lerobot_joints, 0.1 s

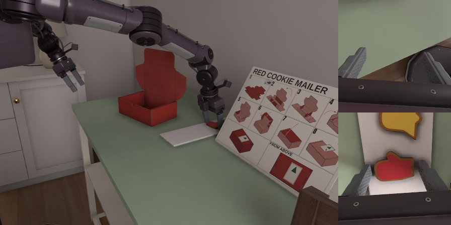R joints 75 29 -113 29 -51 13 122, 653 -415 22, 20 -8 -98, -35 -94 0, 76. L joints 33 61 -49 126 -64 -25 80, 409 130 140, 29 -38 -88, -80 -60 0, 90. Torso joints 741. Base. Camera -271 -911 475, 73 57 -37, 62 -79 0
{"right_j1.pos": 75.4, "right_j2.pos": 28.6, "right_j3.pos": -113.4, "right_j4.pos": 29.4, "right_j5.pos": -51.4, "right_j6.pos": 12.5, "right_j7.pos": 121.6, "right_grip.pos": 69, "left_j1.pos": 33.2, "left_j2.pos": 61.0, "left_j3.pos": -49.0, "left_j4.pos": 126.2, "left_j5.pos": -63.7, "left_j6.pos": -24.6, "left_j7.pos": 80.0, "left_grip.pos": 82, "t1.pos": 741.5, "forward.pos": 0.0, "left.pos": 0.0, "turn_left.pos": 0.0}

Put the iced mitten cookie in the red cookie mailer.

{"right_j1.pos": 75.3, "right_j2.pos": 28.3, "right_j3.pos": -113.6, "right_j4.pos": 28.9, "right_j5.pos": -51.4, "right_j6.pos": 12.8, "right_j7.pos": 121.6, "right_grip.pos": 67, "left_j1.pos": 33.3, "left_j2.pos": 61.0, "left_j3.pos": -49.0, "left_j4.pos": 126.2, "left_j5.pos": -63.7, "left_j6.pos": -24.6, "left_j7.pos": 80.0, "left_grip.pos": 82, "t1.pos": 741.4, "forward.pos": 0.0, "left.pos": 0.0, "turn_left.pos": 0.0}
